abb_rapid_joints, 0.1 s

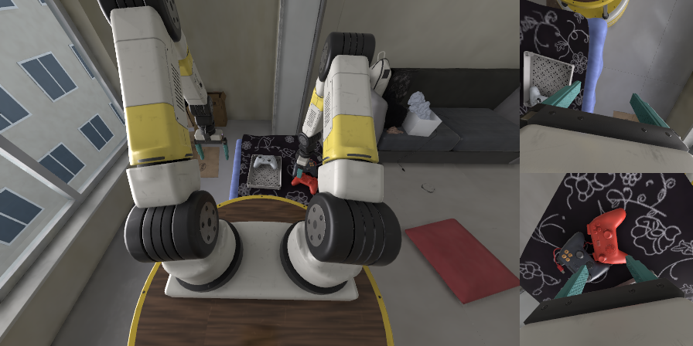R joints 1 57 -10 106 -42 7 -27, 610 -225 129, 17 -9 -98, -87 45 -19, 83. L joints 2 40 -9 110 -6 29 -4, 566 233 260, 0 0 -100, 0 100 0, 110. Camera -56 1 840, 67 1 -75, 2 -100 0
T_ROB_R: MoveAbsJ [0.8,57.2,-9.6,106.3,-42.1,7.4,-27.4], vmax, fine, tool0;
T_ROB_R: g_MoveTo 83.3;
T_ROB_L: MoveAbsJ [2.1,39.5,-9.3,110.0,-6.4,29.5,-3.7], vmax, fine, tool0;
T_ROB_L: g_MoveTo 110.0;

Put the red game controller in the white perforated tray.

T_ROB_R: MoveAbsJ [2.5,56.7,-11.2,108.4,-42.1,5.5,-27.3], vmax, fine, tool0;
